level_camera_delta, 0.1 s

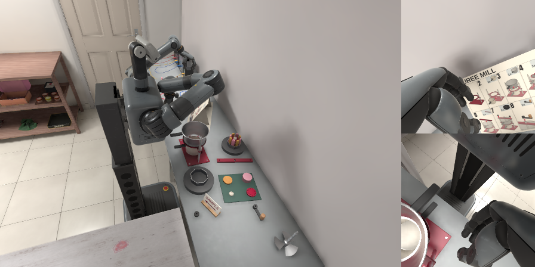R -98 795 1000, 55 82 14, -76 57 -31, 18, tips 17 30 123, 25 64 124, 6 64 124, -14 64 121. L -32 675 1427, 6 100 -8, -98 5 -19, 32, tips 17 -22 124, 26 -71 125, 6 -71 125, -15 -71 121. Base. Camera 1023, 6 68 73, 100 -8 0

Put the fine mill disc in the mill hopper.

R500500500t500500500i500501500m500500500r501499500 L456509529501485502501t500500500i500500500r500500500 B500500500
